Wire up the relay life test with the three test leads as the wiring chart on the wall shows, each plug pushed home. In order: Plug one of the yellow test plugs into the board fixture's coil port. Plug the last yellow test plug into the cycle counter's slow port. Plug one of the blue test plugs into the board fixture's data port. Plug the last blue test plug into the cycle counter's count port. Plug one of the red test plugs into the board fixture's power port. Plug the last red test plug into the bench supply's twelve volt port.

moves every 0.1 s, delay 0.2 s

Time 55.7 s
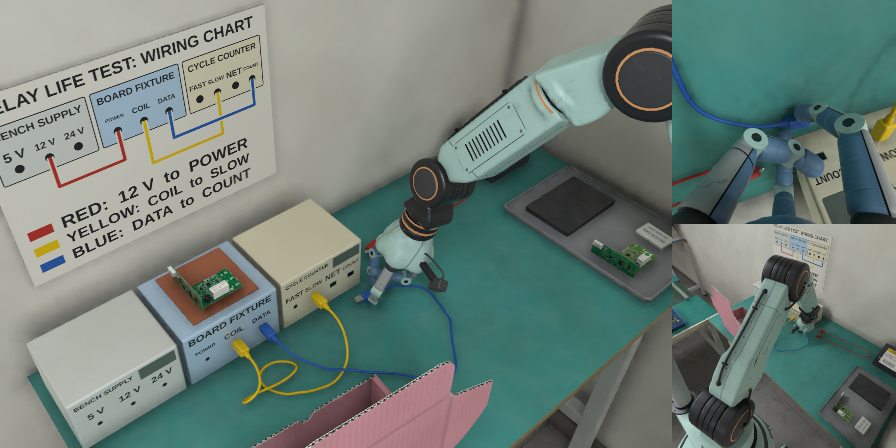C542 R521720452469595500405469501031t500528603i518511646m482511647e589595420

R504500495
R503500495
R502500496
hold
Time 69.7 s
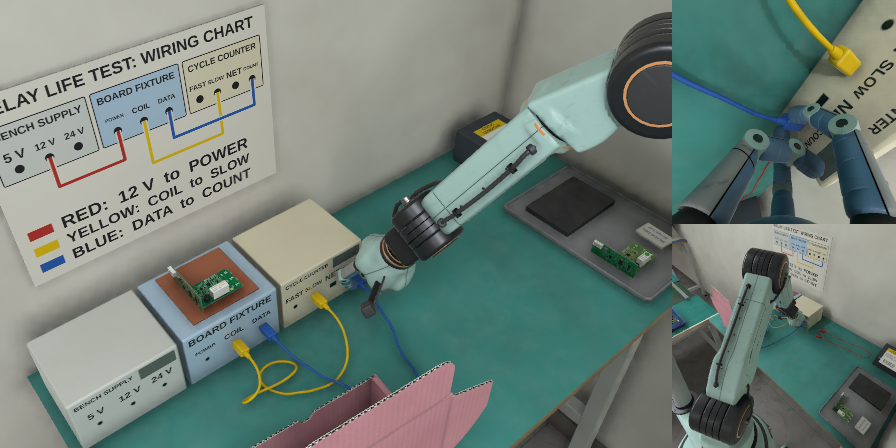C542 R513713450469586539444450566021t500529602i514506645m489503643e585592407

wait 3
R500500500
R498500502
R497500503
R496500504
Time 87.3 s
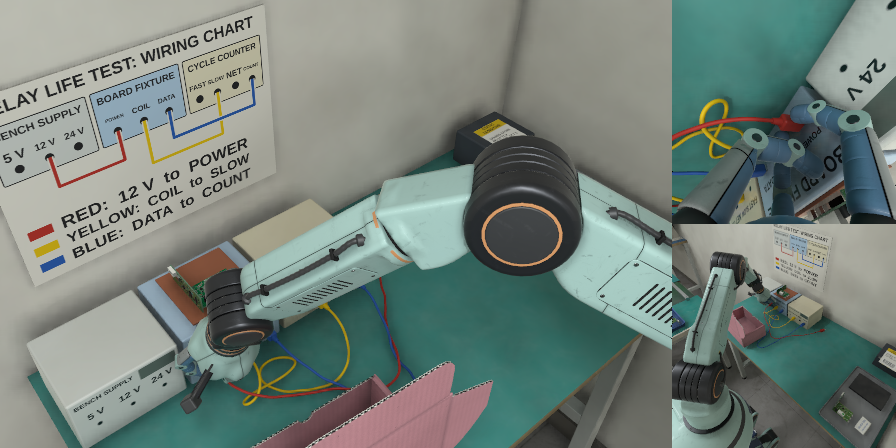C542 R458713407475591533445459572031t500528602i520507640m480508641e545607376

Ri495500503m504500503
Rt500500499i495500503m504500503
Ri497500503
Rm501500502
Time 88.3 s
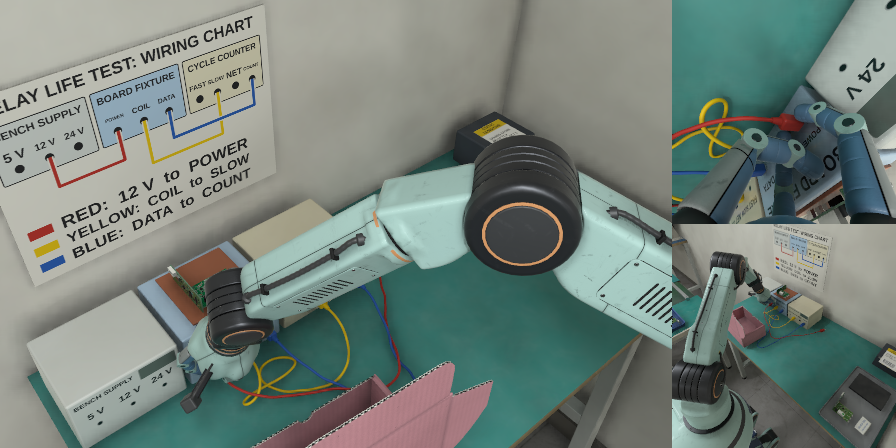C542 R458713407475591533445459572031t500528602i519510646m481510647e545607376

R530474514499504496500i498501500
R538470518497505494500
R542471522495507493500i499500500
R544474525494508492500
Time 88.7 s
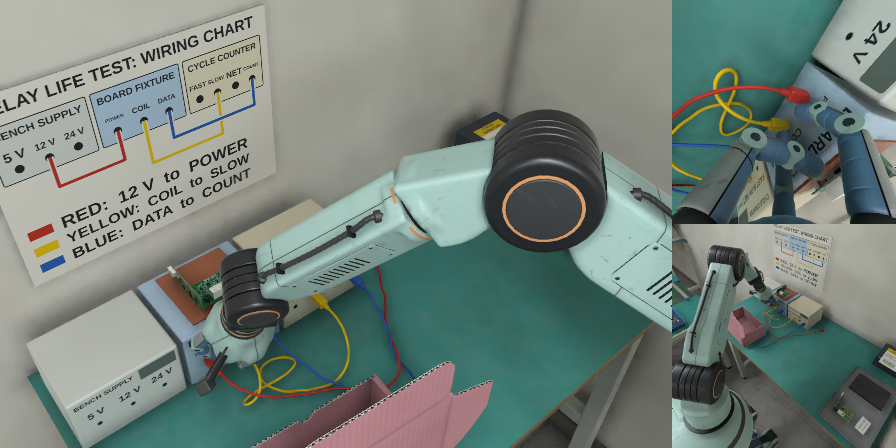C542 R468704411479592533446461575031t500528602i518511647m481510647e553595378

R543480530492510492500
R540485536492511493500
R537490543491511494500
R534494547491512495500
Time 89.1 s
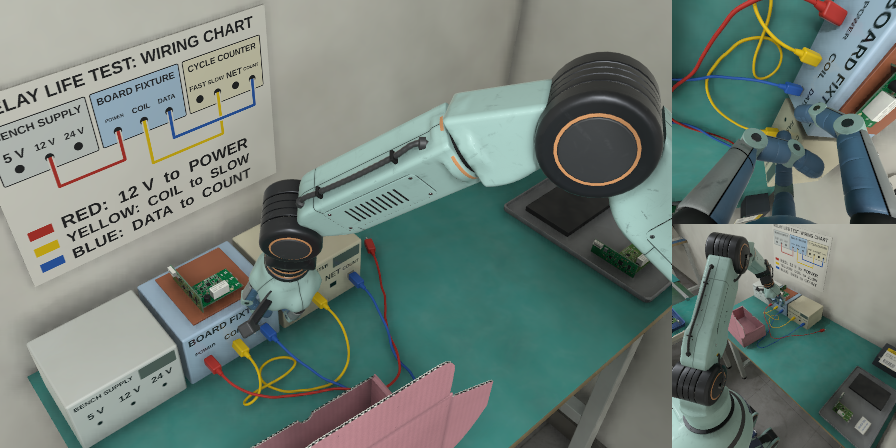C542 R486694423492596525453474584031t500528603i518511647m481510647e563587385

R529497549491512497500
R527498551490512498500
R526498553490511500500
R524498553491510502500
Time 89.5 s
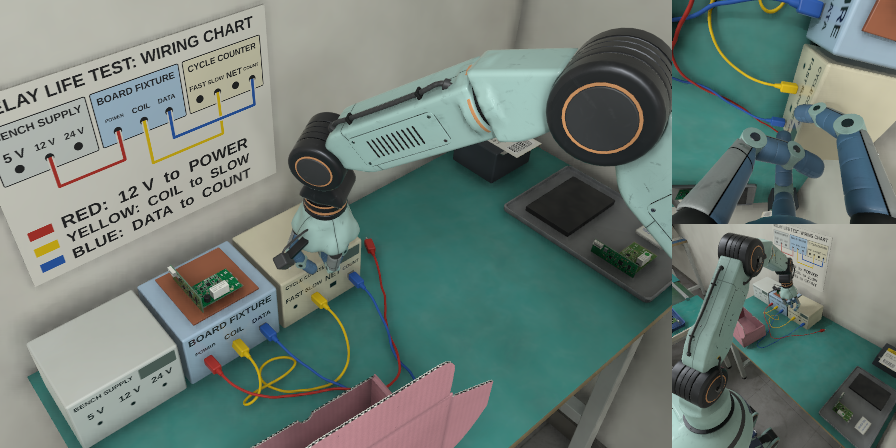C542 R501692443500599512467489594031t500528603i518511647m481510647e567590397

R523498554491509504500
R522497553492507505500
R517497543495505505500
R512498530497504504500
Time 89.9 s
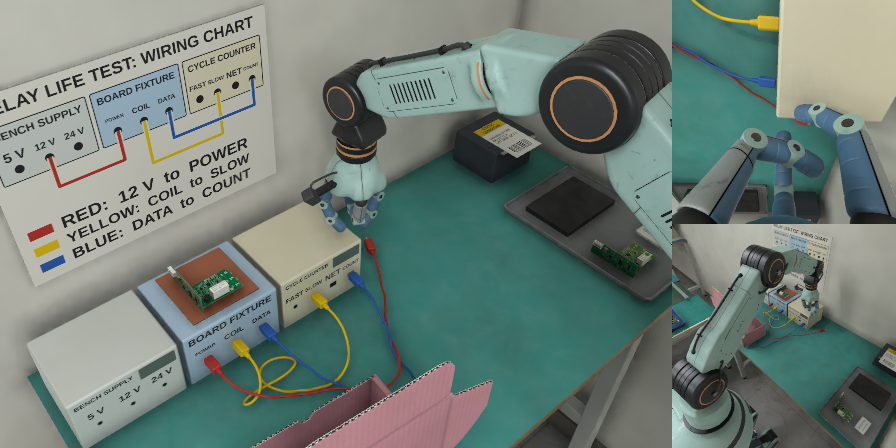C542 R511691465497600498481502598031t500528602i518511647m481510647e572599411

R506499515
hold
R500500500500500500500
hold
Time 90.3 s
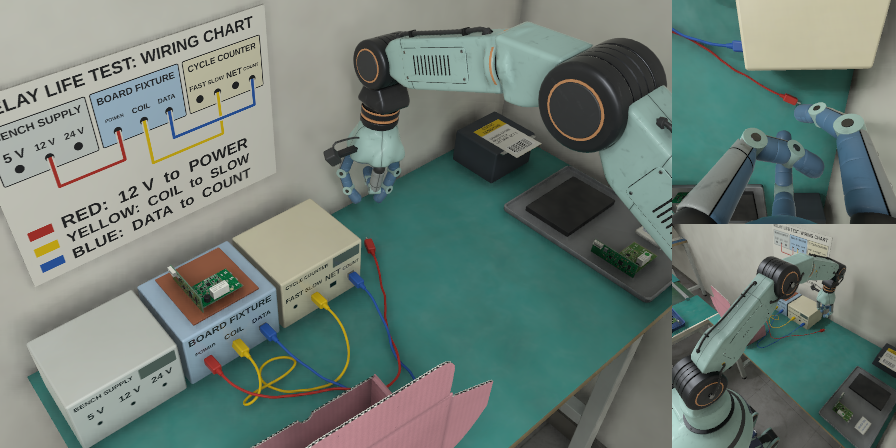C542 R515690476492599494485505599031t500528603i518511647m481510647e574603416

R501502500
R504509497500500498500
R508516493501501496500
R508517492509500494500
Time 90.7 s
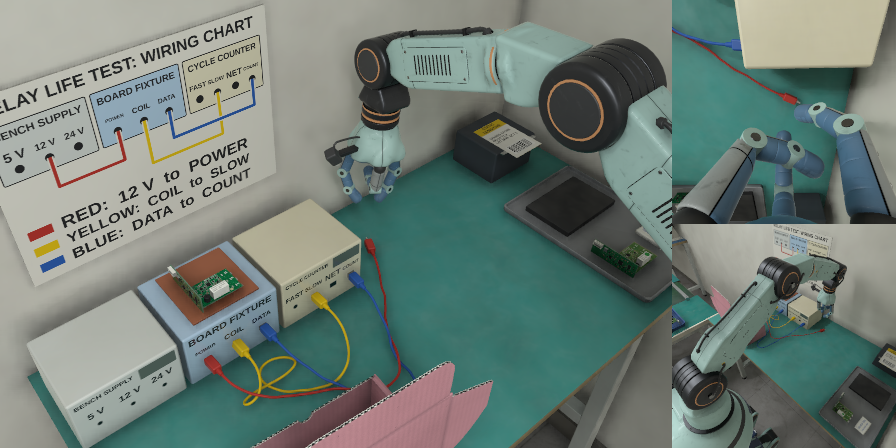C542 R516691476493600493486506599031t500528602i518511647m481510647e574603416

R506513493518498492500
R504509493522495494500
R504508494522492497500
R505509494520491500500
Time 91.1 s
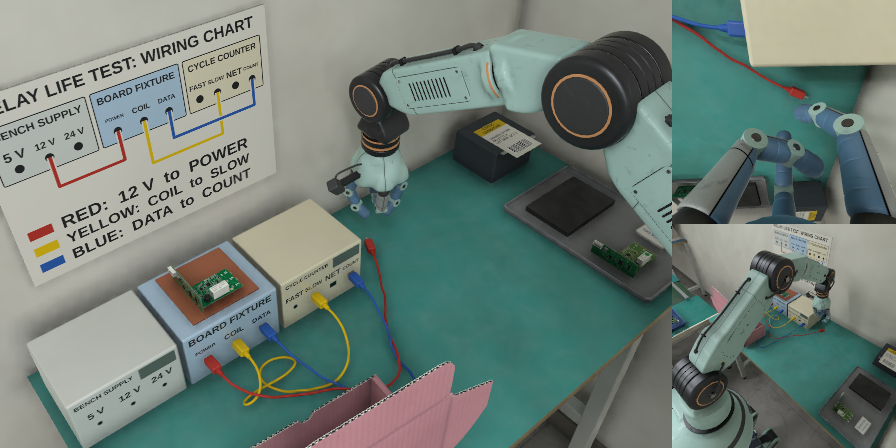C542 R519698473502599515483486597031t500528603i518511647m481510647e573596409

R506510494518489503500
R507510495515487506500
R507512495512486509500
R506515497507488509500
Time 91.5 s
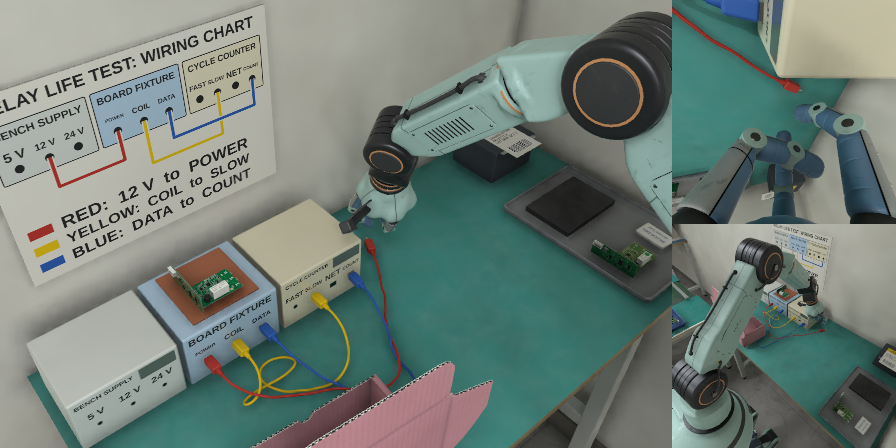C542 R522702472494591540469460586031t500528603i518511647m481510647e575588403

R504514499502492507500
R502510501500496504500
hold
hold
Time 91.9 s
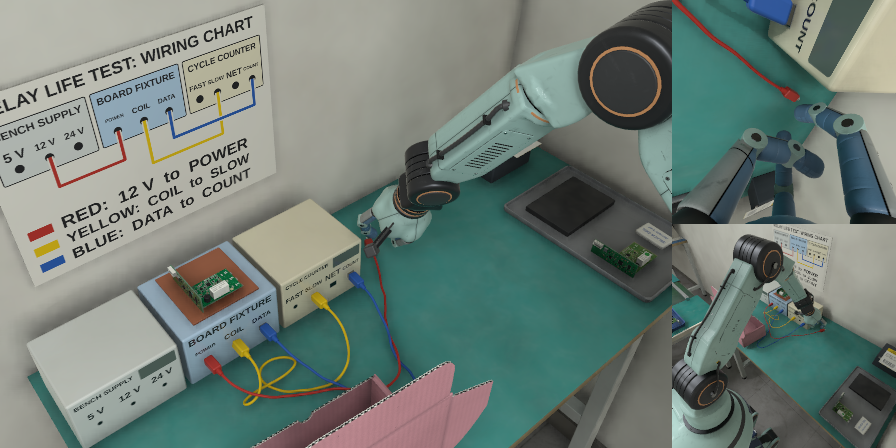C542 R523707472480587544463451579031t500528602i518510647m481510647e577587404

hold
R499507501501500500500
R497514502502500501500
R495517502502500501500
R495518503502500501500
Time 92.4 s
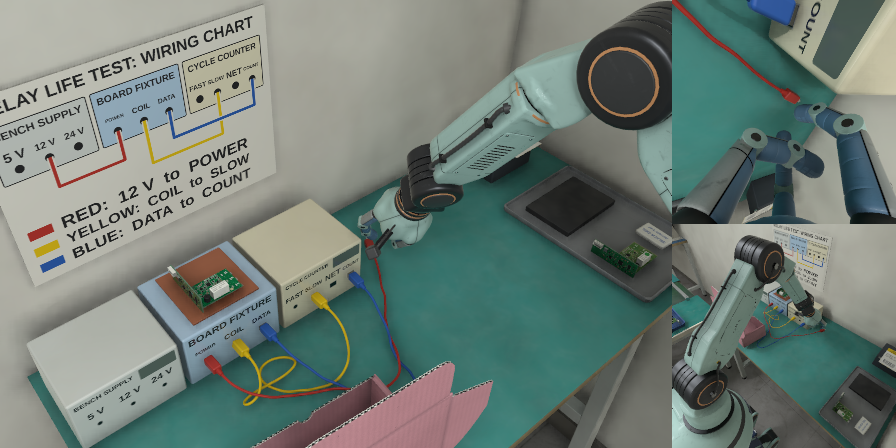C542 R523709472479587545463451579031t500528603i518510647m481510647e576589405

R495518507502500501500
R494518511
R494515511
R495510509
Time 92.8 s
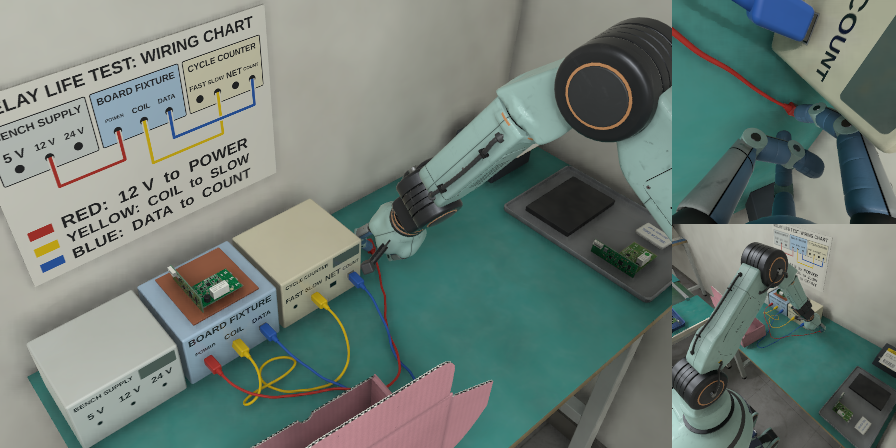C542 R521717474478585547464448577031t500528602i518510647m481510647e573595408

R496505506
R498503504
hold
hold
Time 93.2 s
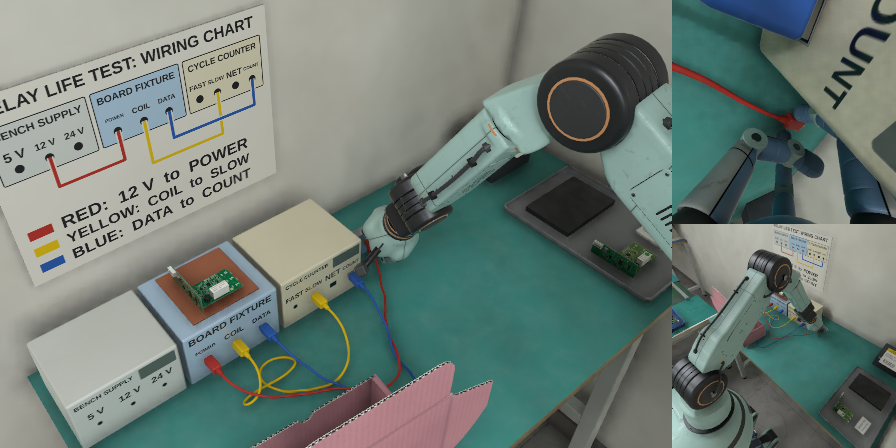C542 R519721477478585547464448577031t500528603i518510647m481510647e571599411

hold
hold
Ri492495500m508495500
Ri482489490m518490490
Ri482489490m518490490
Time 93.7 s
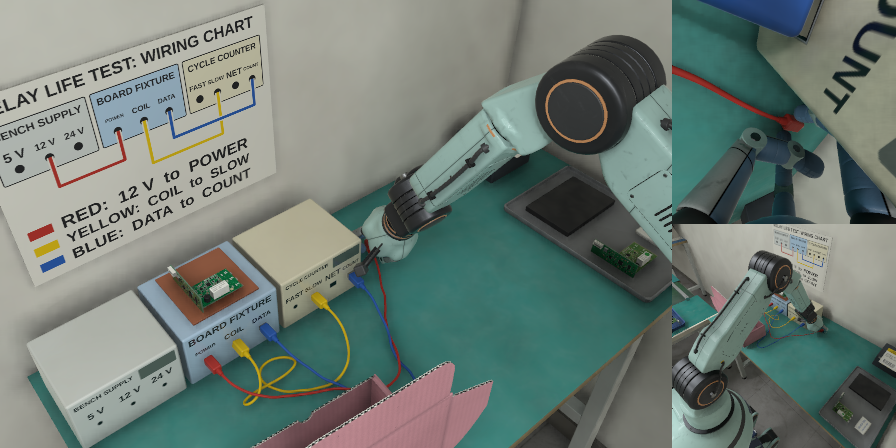C542 R519721478478585547464448577029t500528603i517510647m483510647e571599411

Ri481491489m510496498
Ri479496488m519493488
Ri479499488
Ri482500490m522493486
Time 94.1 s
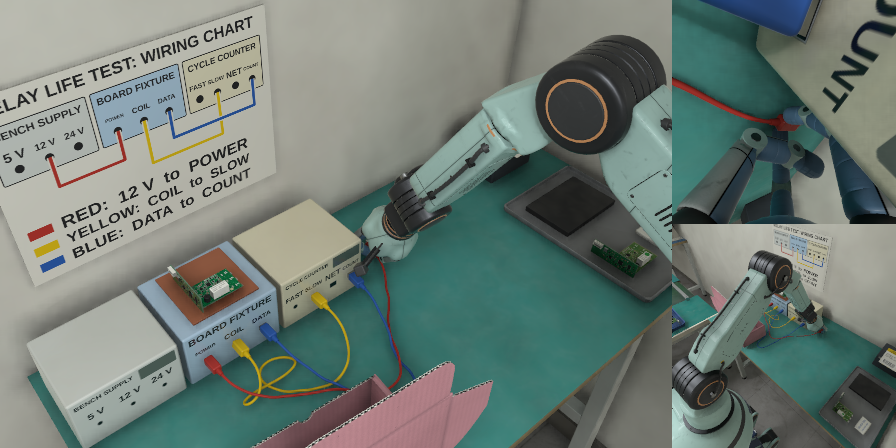C542 R519721478478585548464448577020t500528603i510500643m485503646e571599411

Rt500500499
Rt500500498i482501490
hold
hold
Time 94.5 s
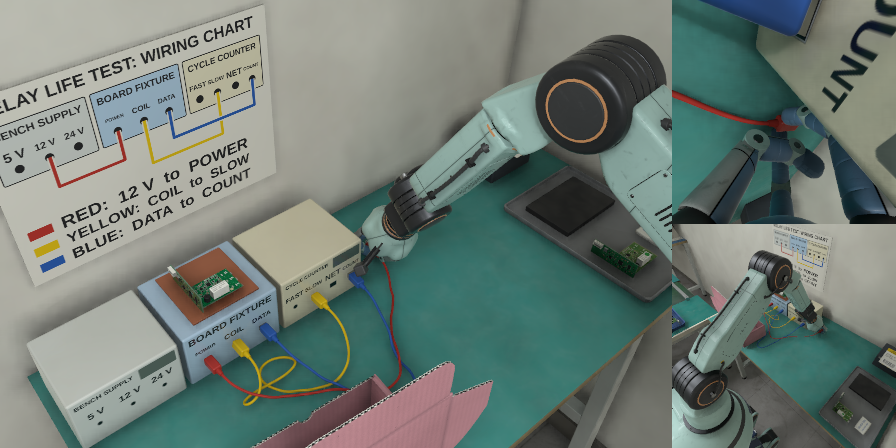C542 R519721478478585547464448577020t500528602i511500643m486502645e571599411

hold
R508495493499501499500
R517488486499501498500
R524479478500500496500
